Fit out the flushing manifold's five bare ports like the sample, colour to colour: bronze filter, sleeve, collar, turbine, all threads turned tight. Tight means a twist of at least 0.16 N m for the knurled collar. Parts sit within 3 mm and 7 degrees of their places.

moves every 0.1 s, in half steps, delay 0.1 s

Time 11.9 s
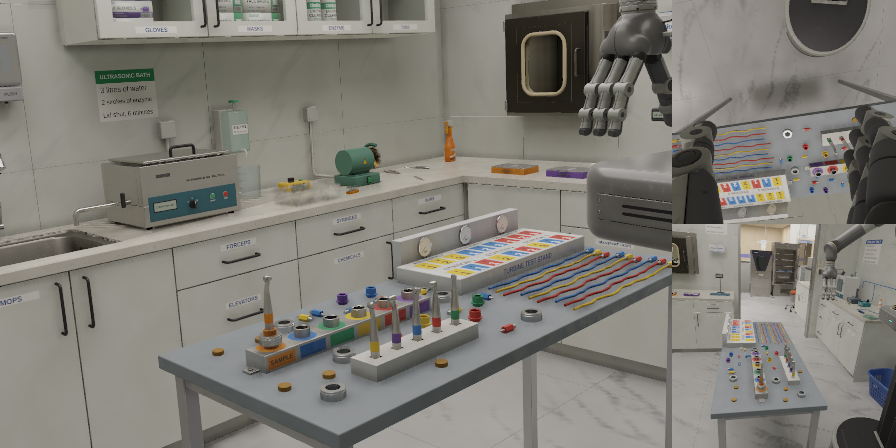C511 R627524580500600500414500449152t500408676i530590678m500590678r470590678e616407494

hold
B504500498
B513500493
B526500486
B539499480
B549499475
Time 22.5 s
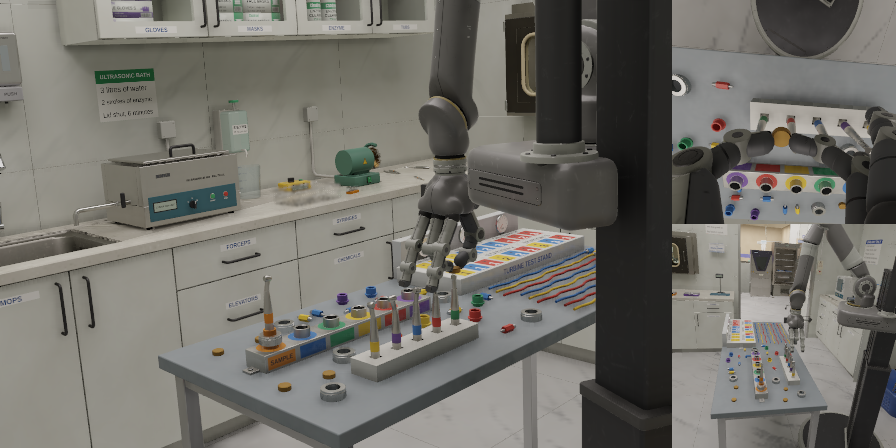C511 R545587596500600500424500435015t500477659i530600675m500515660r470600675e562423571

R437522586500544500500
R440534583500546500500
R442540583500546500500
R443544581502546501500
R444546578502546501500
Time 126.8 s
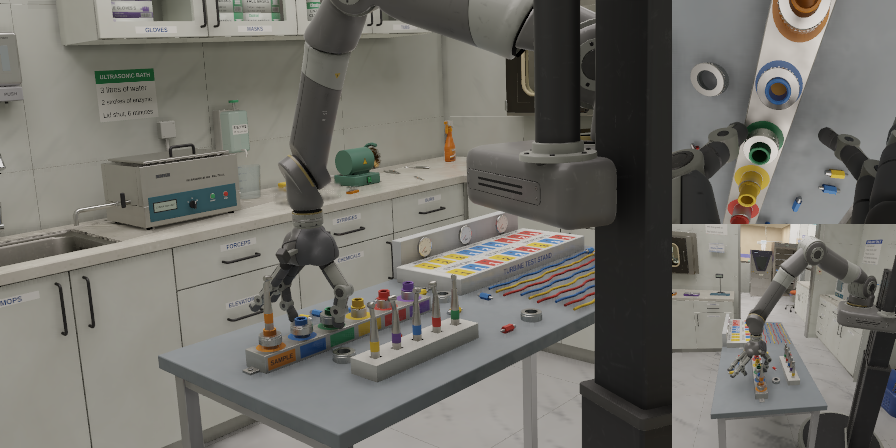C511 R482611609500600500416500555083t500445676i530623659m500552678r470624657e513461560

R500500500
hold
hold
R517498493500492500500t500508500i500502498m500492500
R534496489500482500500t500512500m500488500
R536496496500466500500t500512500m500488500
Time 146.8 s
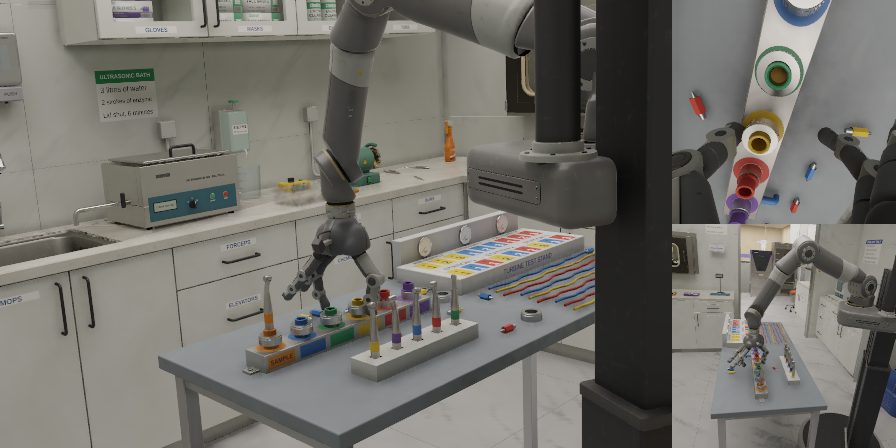C511 R496611623500600500416500555087t500441676i530623659m500551678r470625657e519461570

R458500510t500504500
R461500526t500505500
R463500542t500506500
R471500545t500507500
R490500503
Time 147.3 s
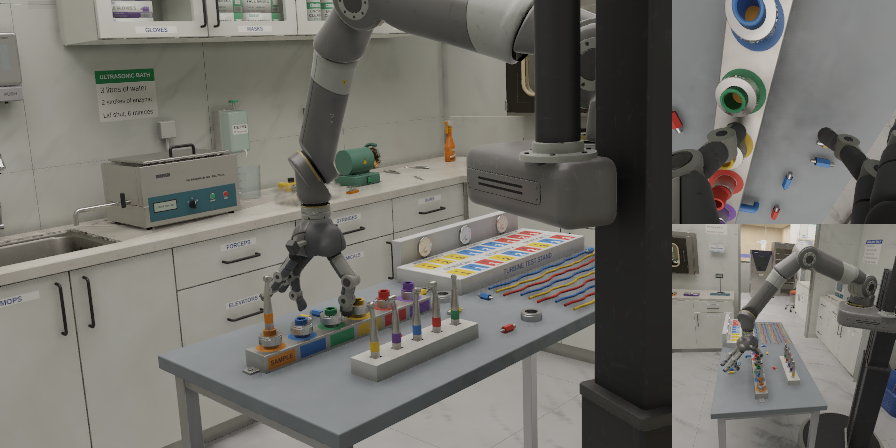C511 R484611628500600500417500555083t500445676i530623659m500551678r470625657e516469570

R511500457t500501500
R535498445
R553498460t500499500
R561500490t500499500
R559500513
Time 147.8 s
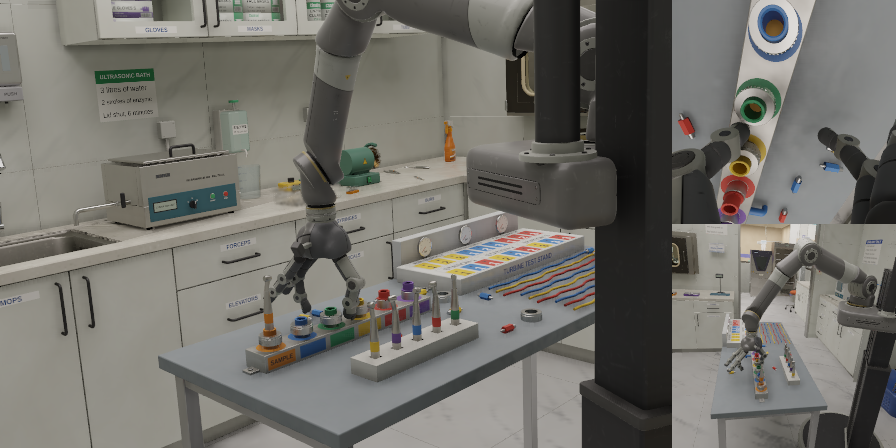C511 R492611620499600500416499555081t500447676i530623659m500551678r470625657e519460569

R536500513
hold
hold
R500500500
R499500502
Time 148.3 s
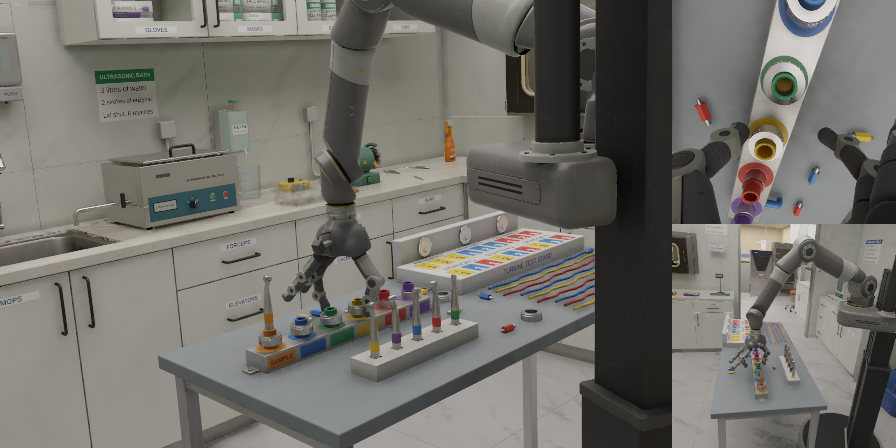C511 R498611622500600500416500555081t500447676i530623659m500551678r470625657e521459571

R478500501
R455500501e475522480
R448500509
R452498521
R457498536
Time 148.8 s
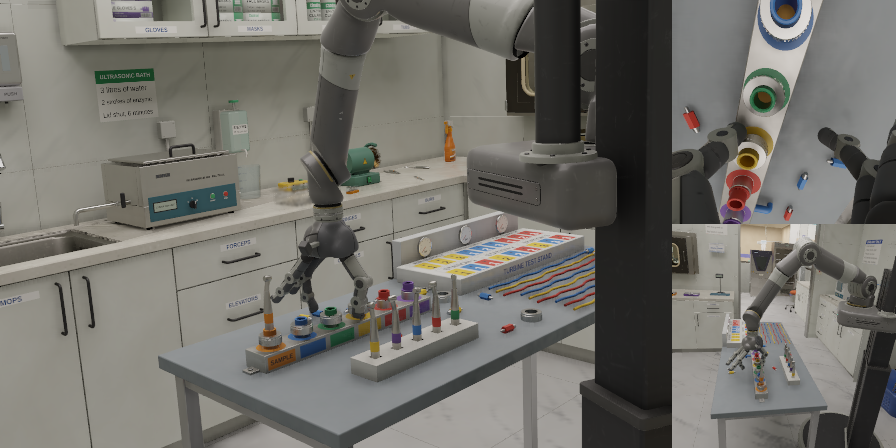C511 R490611622500600500417500555085t500443676i530623659m500551678r470625657e517465568

R463498538t500504500
R489500502t500504500
R517500459t500502500
R543498452t500500501
R560498471t500499500
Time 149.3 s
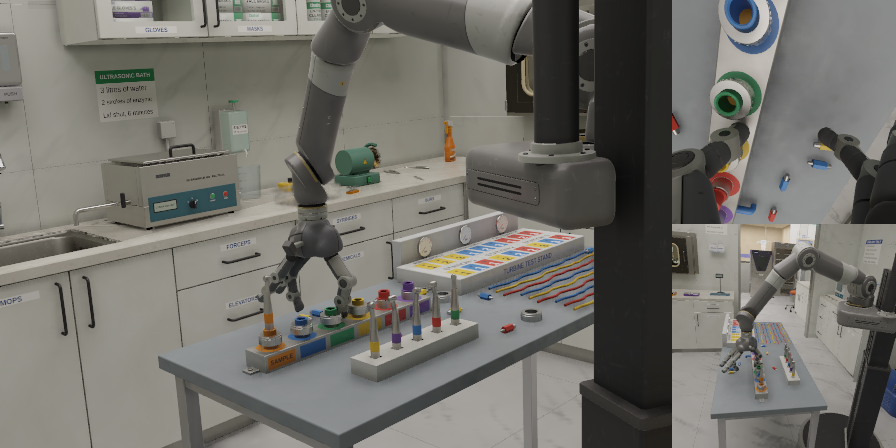C511 R487611622500600500416500555081t500447676i530623659m500551678r470625657e517463568

R563500502
R556500522
R532500518
hold
R502500501
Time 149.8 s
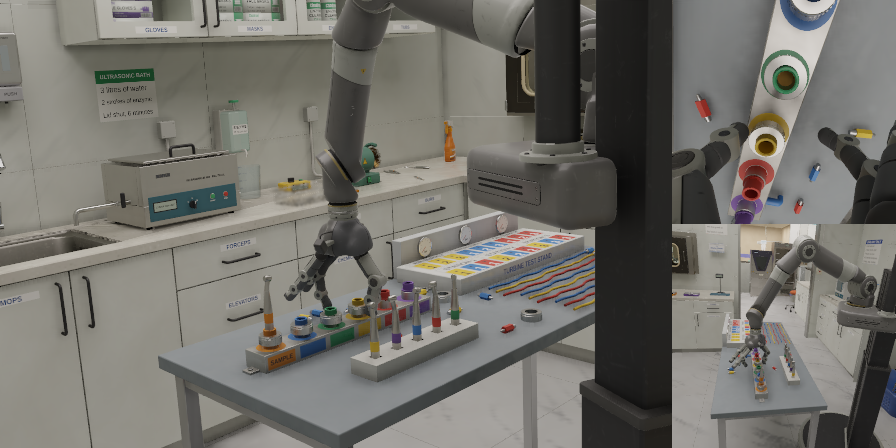C511 R500611623499600500416499555082t500446676i530623659m500551678r470625657e522459572

hold
hold
hold
R510498495500492500500t500508500i500502498m500492500
R520498490500482500500t500512500m500488500
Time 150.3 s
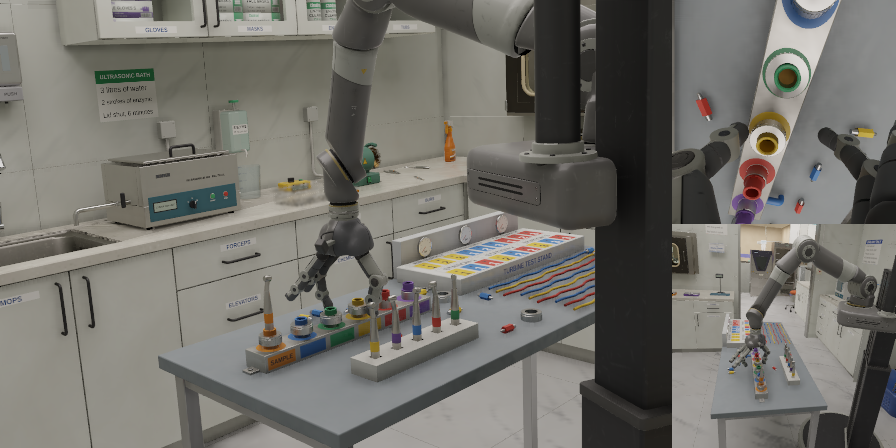C511 R500611623500600500416500554082t500446676i530623659m500551678r470625657e523459573

R522498493500466500500t500512500m500488500
R514498497500448500500t500512500m500488500
R510500502500438500500t500512500m500488500e519492518
R508500501500436500500t500512500m500488500
R503498499500446500500t500512500m500489500
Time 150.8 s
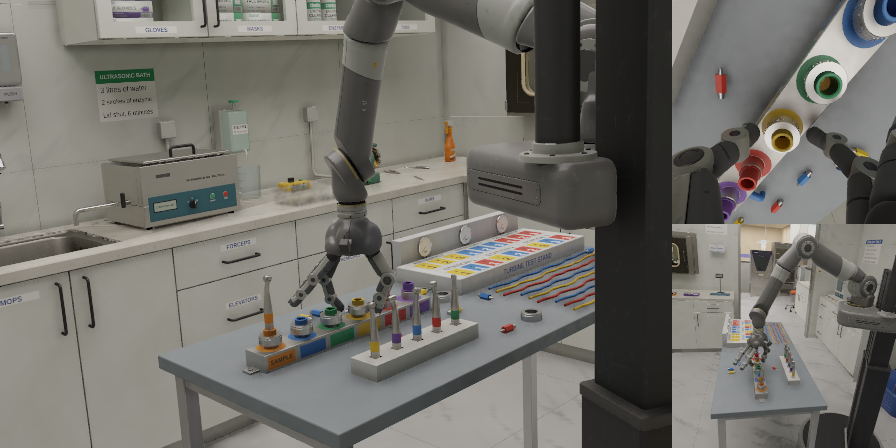C511 R504610622500600500401500513047t500463676i530622659m500533678r470625657e528456577

R500498500500462500500t500504499i500502498m500495499r500499501
R498500499500480500500t500506498i500499501m500489496r500494506
R498500499500500500500t500510496i500495504m500481493r500493506
R500500500500540500500t500512496i500492506m500480493r500493506
R502498501500578500500t500514496i500491507m500479493r500492506
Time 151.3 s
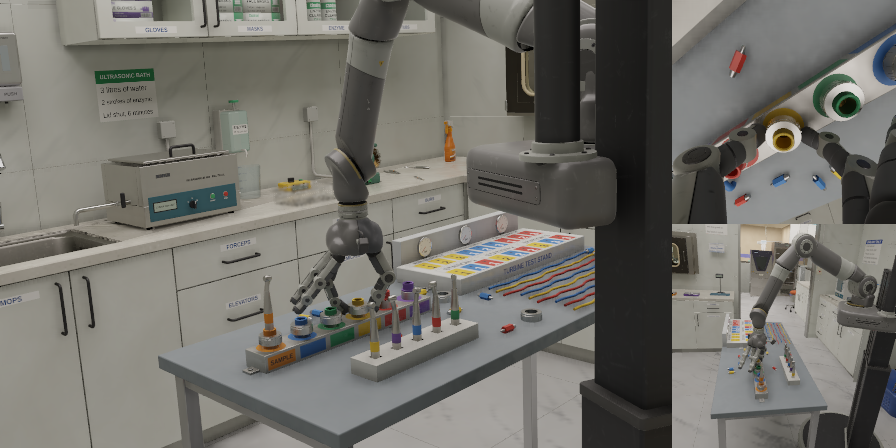C511 R504610622500600500400500494035t500469675i530619662m500528677r470619662e529456578

R502498501500594500500i500492506r500492506
R501498503500596500500i500492505r500492506
R501498503500594500500i500495503r500492505e466512464
R502498501500594500500i500496502r500492505
R502496501500594500500i500494503
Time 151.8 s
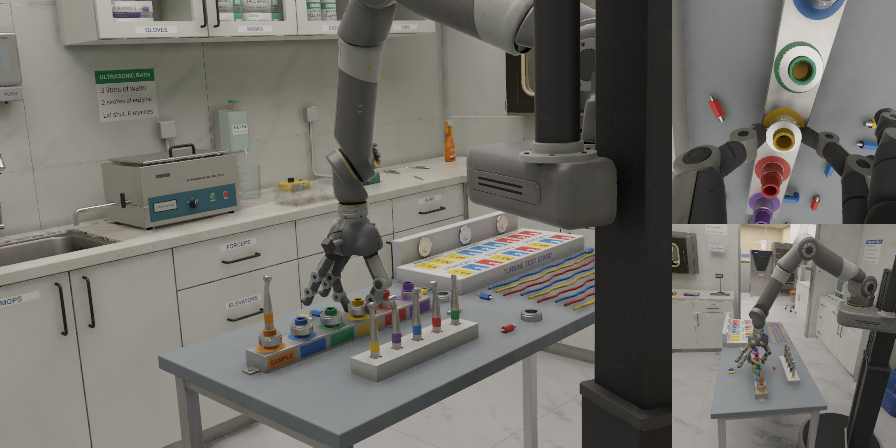C511 R504611622500600500433500574035t500469675i530607670m500528677r470608670e520459569

R502498501500588500500r500493504
R500498500500554500500i500494503
R498498499500518500500i500494503
hold
R492498497i500495502r500498501
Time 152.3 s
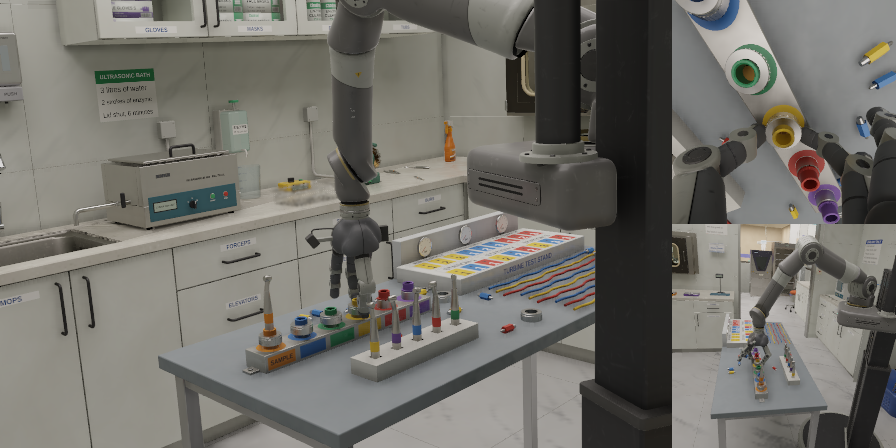C511 R505610622500600500479500598035t500469675i530599675m500527677r470600674e517461566

R492498497500506500500t500517495m500476492
R494498498500546500500t500519494m500473490
R494498498500580500500t500520493m500472489r500498500
R492498499500558500500
R496500499500522500500r500498501
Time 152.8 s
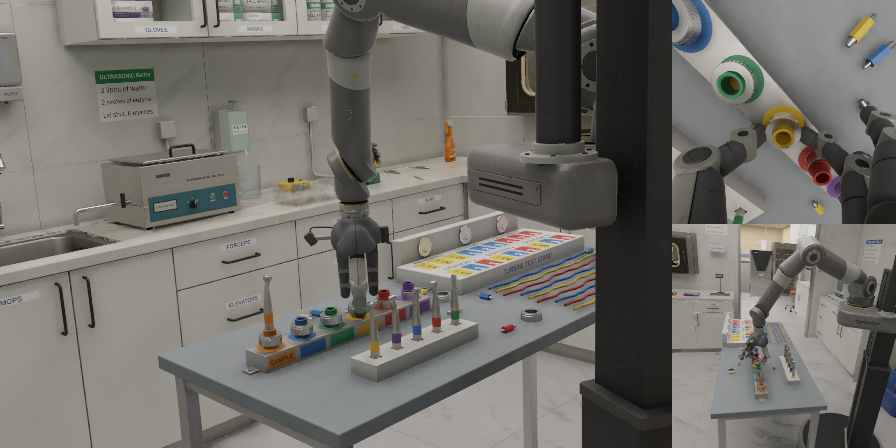C511 R505610622500600500515500599035t500469675i530595676m500527677r470597675e513463561

R500500500m500471489r500498501
hold
R500498500t500515496m500478493
Rt500505499m500492498r500501500
Rt500499500m500501500r500502499
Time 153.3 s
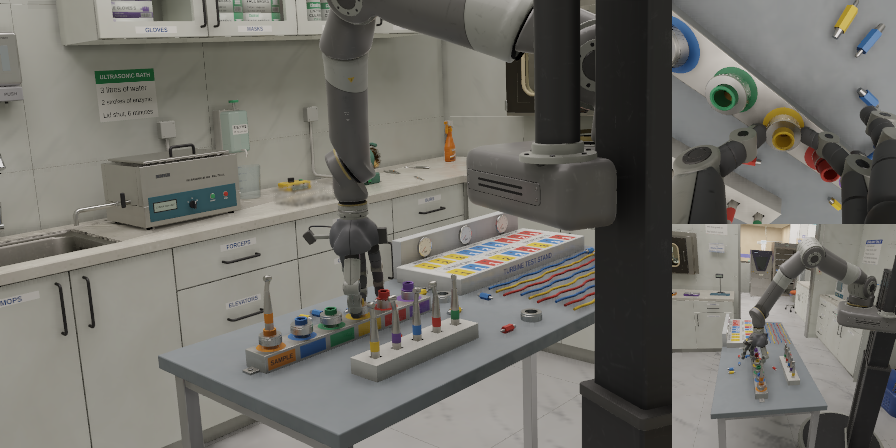C511 R505610622500600500519500598036t500469676i530595676m500528678r470595676e513463561

R500496500t500498500m500502500
R500494500t500497500m500503500
R502484501t500496500m500503500e497494490
R502474501t500487500i500514493m500512500r500513493
R506464502t500484500i500520489m500516500r500519489
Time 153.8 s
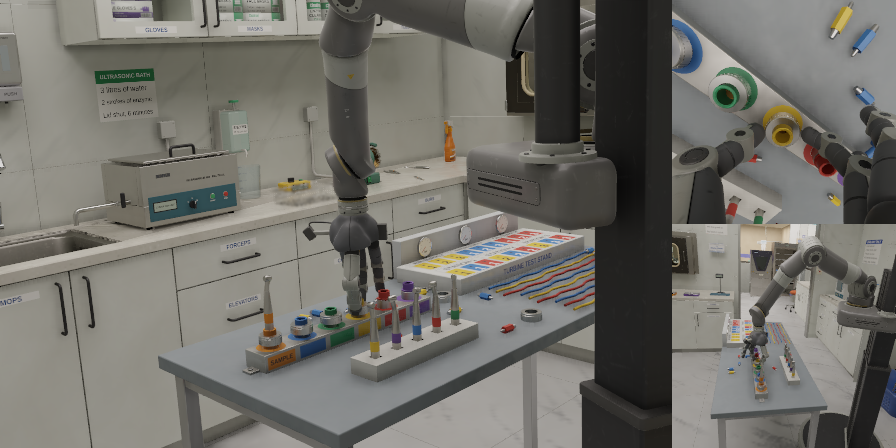C511 R505607622500600500520500598047t500463676i530597675m500533678r470599674e513461559

R514460507500498500500t500488500i500522486r500519488
R539470516500492500500i500516489r500515489
R566484524498488499500i500511491r500510492
R585496529498482499500i500507494r500507494
R597504527500476500500
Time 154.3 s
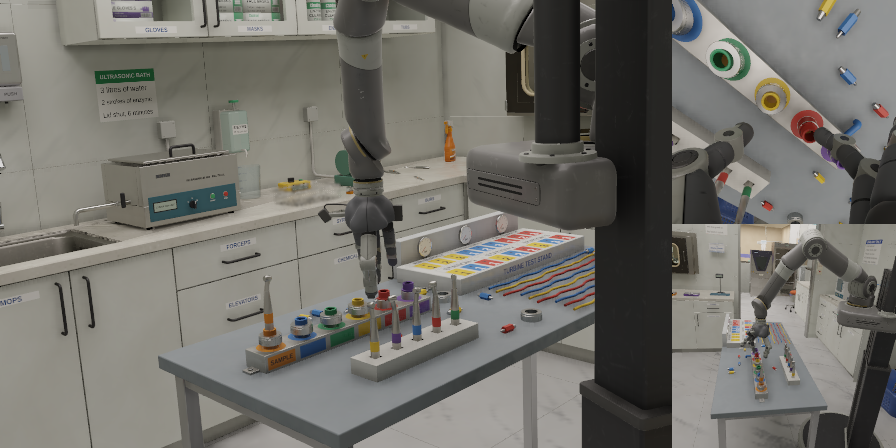C511 R518600627500600500510500599072t500451676i530621661m500546678r470622659e521454565

R598508523500474500500i500505496r500502498e552484555
R600510517500476500500e554488556
R600512513500476500500e561488556
R601514509500474500500i500501499e567488556
R600516505500474500500
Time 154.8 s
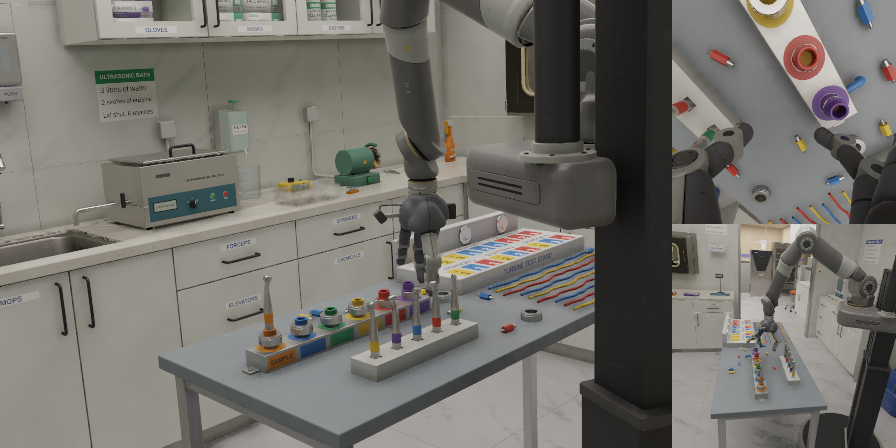C511 R546603631500600500485500599072t500451676i530625657m500547678r470624657e538449581

R599514502500474500500
R601516498500474500500
R600516494500476500500
R600516489498476499500
R597518486500474500500
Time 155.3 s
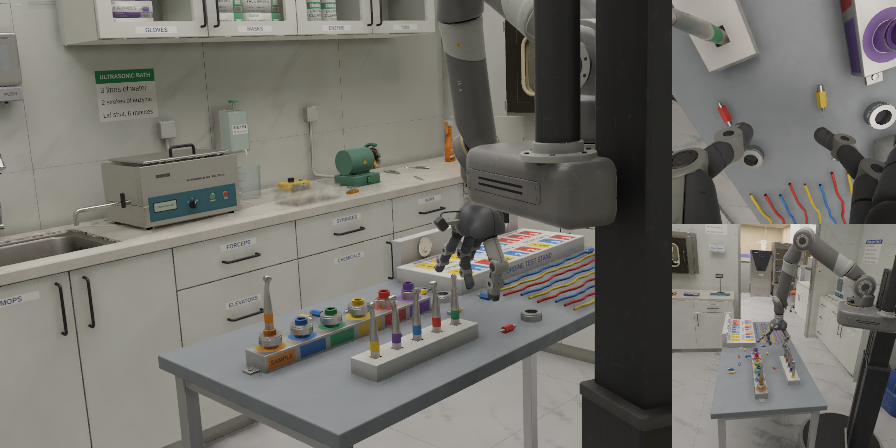C511 R573608630500600500461500592072t500451676i530625657m500547678r470624657e561447595

R592520480500476500500
R582520479500480500500
R555518484500486500500
R529514489501492498500
R513508494
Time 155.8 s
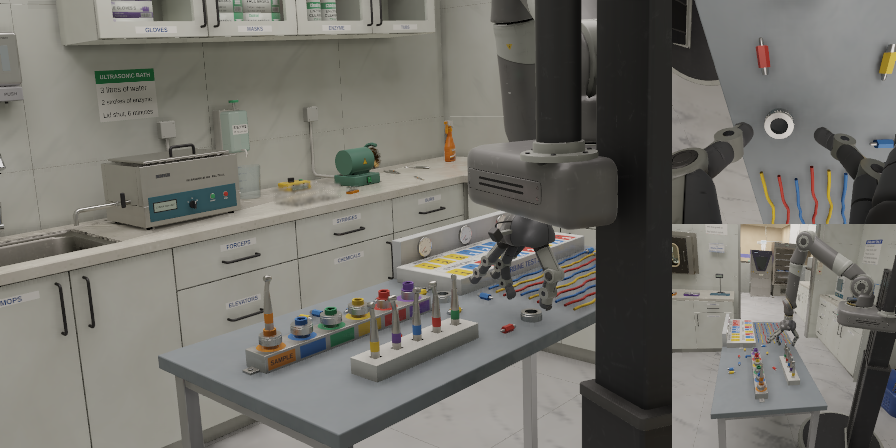C511 R592613626500600500446500584072t500451676i530625657m500547678r470624657e582449601

hold
hold
R500516500t500504500m500496500
R500530500t500512500m500488500
R500528500t500512500m500488500
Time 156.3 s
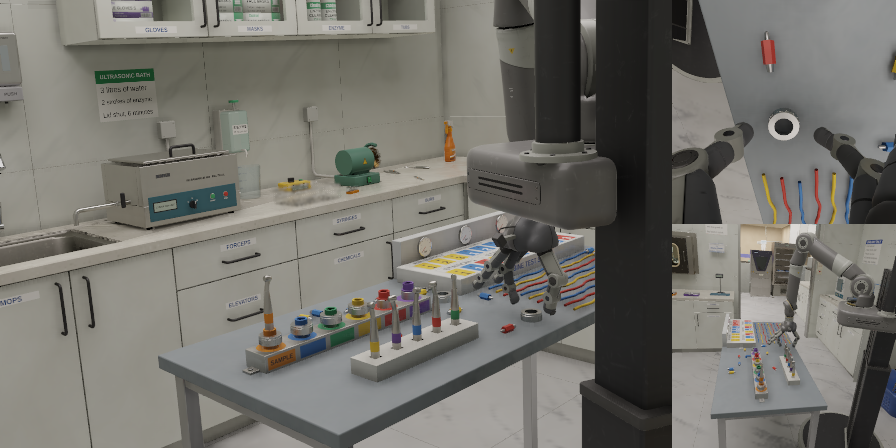C511 R592617625500600500446500584065t500454676i530625657m500543678r470624657e583452603

R500520500t500512500m500488500
R498512499t500508500
R500506500t500506499i500498502m500492498r500498502
Rt500503500i500500499m500497500r500501500
Rt500503499i500499500m500496499
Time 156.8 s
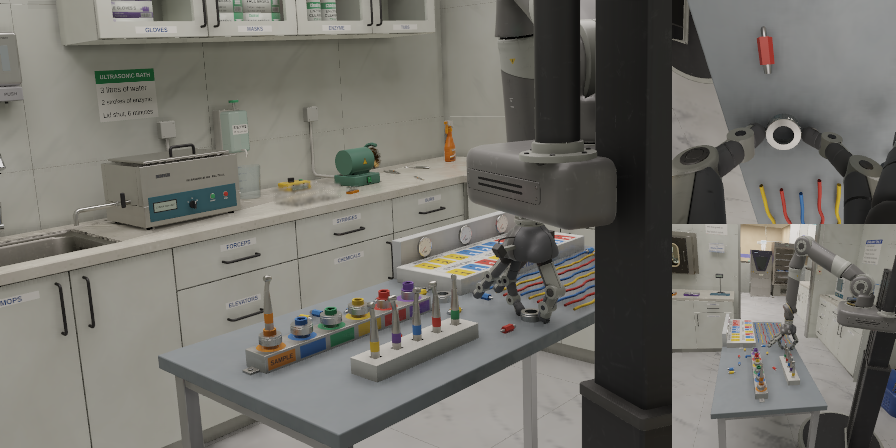C511 R592620626500600500446500584040t500466676i530624658m500530677r470624658e584455605

Rt500510497i500498502m500486496r500496503
Rt500518494i500496503m500475491r500493506
R500498500t500520494i500494505m500472490r500491507
R500494500i500492506m500472490r500493505
R500484500i500492506r500495504
